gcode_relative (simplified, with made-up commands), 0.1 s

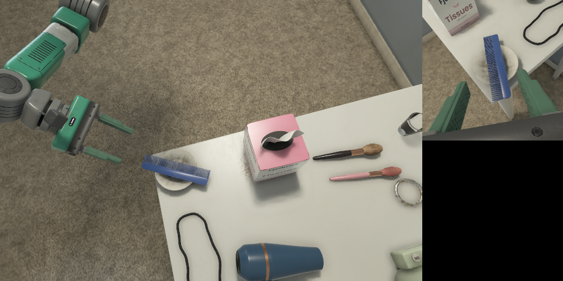R 526 -192 141, 40 69 -61, 87 -50 0, 60. Camera 767 -21 684, -34 4 -94, 25 97 -5

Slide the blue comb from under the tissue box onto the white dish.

M2
